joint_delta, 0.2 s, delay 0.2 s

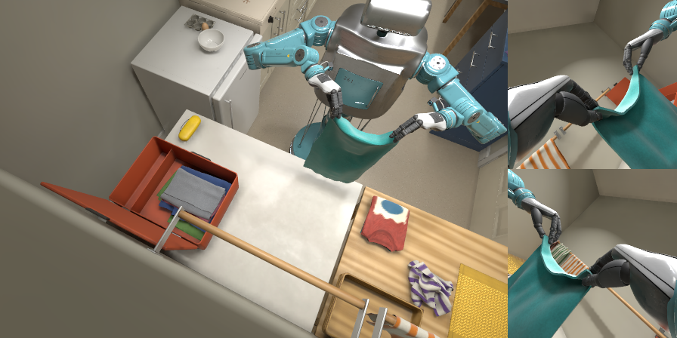R joints 90 42 -51 117 59 -48 35, 517 -40 508, 51 54 -67, 46 49 74, 0, tips 20 45 125, 21 59 126, 5 49 125. L joints 79 60 -37 119 80 -44 17, 511 162 507, 54 -51 -67, -48 46 -75, 0, tips 16 -40 125, 22 -50 126, 3 -49 124. Torso joints 317. Base. Camera 1129 -52 1278, -38 -17 -91, -44 90 2

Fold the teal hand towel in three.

R500500500500500499500500t500533484i499478490m500492496 L500500500500500500501500t503468485i497520490m501509495 B500500500
